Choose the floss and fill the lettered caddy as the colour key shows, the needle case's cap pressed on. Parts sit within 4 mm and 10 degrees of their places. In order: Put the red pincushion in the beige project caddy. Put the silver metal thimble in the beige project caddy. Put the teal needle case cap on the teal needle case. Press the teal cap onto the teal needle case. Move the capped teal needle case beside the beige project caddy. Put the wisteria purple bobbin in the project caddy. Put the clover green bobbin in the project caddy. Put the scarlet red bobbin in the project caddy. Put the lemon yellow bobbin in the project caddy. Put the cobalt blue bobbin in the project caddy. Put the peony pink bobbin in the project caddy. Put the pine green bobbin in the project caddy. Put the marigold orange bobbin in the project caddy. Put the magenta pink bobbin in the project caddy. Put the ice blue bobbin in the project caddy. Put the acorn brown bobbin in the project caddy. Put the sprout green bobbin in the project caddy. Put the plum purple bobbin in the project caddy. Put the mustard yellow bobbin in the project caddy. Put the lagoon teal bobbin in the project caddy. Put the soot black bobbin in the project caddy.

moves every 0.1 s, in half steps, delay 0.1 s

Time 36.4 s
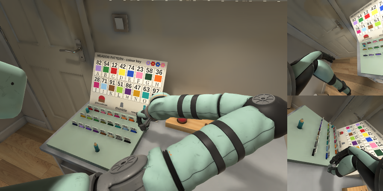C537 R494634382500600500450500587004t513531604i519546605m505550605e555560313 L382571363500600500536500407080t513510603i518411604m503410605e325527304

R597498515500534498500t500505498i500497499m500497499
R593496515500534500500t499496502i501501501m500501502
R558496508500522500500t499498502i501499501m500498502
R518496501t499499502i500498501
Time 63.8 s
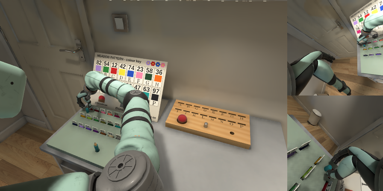C537 R413642431500600500409500541028t513519604i520559605m506560605e484592369 L382571363500600500536500407080t513510603i518411604m503410605e325527304

hold
hold
R504496496
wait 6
R500508498
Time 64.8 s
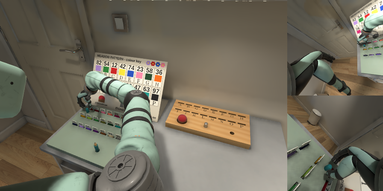C537 R413642430500600500409500541028t513519604i520559605m506560605e485592369 L382571363500600500536500407080t513510603i518411604m503410605e325527304

R500516498
R500516496
R500512496
R500506498
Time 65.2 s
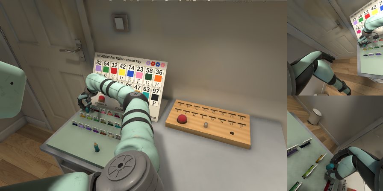C537 R413645431500600500409501541028t513519604i520559605m506560605e484594369 L382571363500600500536500407080t513510603i518411604m503410605e325527304

R502502498
hold
hold
Rt500503500i500498500m500497500
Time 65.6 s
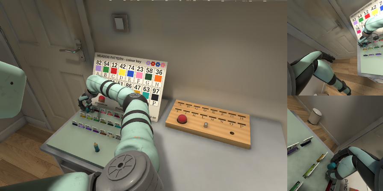C537 R413647431500600500409500541028t513519604i520559605m506560605e484595369 L382571363500600500536500407080t513510603i518411604m503410605e325527304

Rt500505500i500496500m500495500
Rt500505500m500495500
Rt500504500i500496500m500495500
Rt500504500i500496500m500495500
Rt500504500i500496500m500495500
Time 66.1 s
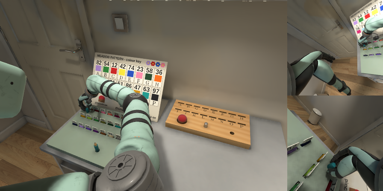C537 R413647431500600500409500541018t513524604i520555605m505555605e484595369 L382571363500600500536500407080t513510603i518411604m503410605e325527304

Rt500504500i500496500m500495500
Rt500504500i500496500m500495500
Rt500501500i501500500m500499500
Rt500506498i500498499m500498498
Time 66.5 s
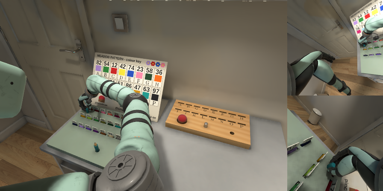C537 R413647431500600500409500541011t513527605i520551605m506550606e484595369 L382571363500600500536500407080t513510603i518411604m503410605e325527304

Rt501511496i499496498m500496497
Rt501513496i499494498m499495497
R500494496t501511496
R500484496m499494498
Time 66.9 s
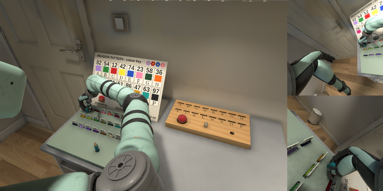C537 R413647431500600500409500541009t513529604i520551605m505549605e484595369 L382571363500600500536500407080t513510603i518411604m503410605e325527304

R502470496m500495498e500482502
R503452492t500508498m500496499e508470505
R507438484500504500500
R517440459500514500500
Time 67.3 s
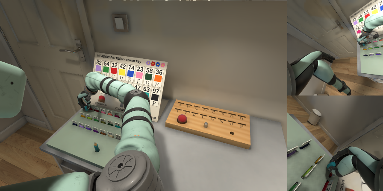C537 R414639430500600500409500541008t513529604i521551605m505548605e487588370 L382571363500600500536500407080t513510603i518411604m503410605e325527304

R529452434500524500500t501511497i498493498m500496498
R536468420500530500500
R534482420498534500500
R529492424498536502500
